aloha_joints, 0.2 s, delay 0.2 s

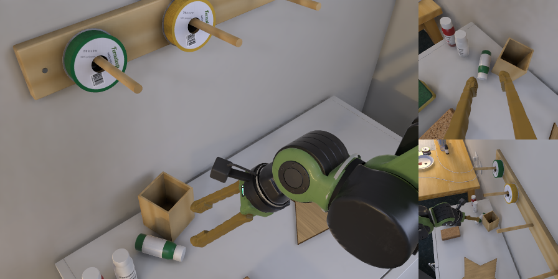R joints -54 24 153 15 55 126, 389 572 121, 15 59 -79, 95 13 27, 42. Torso joints 255. Camera -30 502 732, 71 9 -70, 11 -99 -1
[-0.944, 0.427, 2.663, 0.269, 0.959, 2.207, 0.44, 0.255]

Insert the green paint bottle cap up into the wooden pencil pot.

[-0.933, 0.476, 2.731, 0.317, 0.956, 2.469, 0.44, 0.255]
